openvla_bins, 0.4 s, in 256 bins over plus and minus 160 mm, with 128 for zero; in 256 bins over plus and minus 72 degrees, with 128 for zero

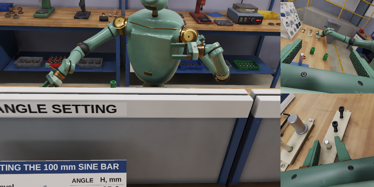R -567 -12 1426, -70 71 -9, -55 -46 70, 33. L 174 -222 1295, -100 0 6, 5 -63 77, 110. Base. Camera 806, 4 -85 -53

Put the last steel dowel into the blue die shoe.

128 125 126 128 128 128 1 128 128 128 128 128 128 255 128 128 128
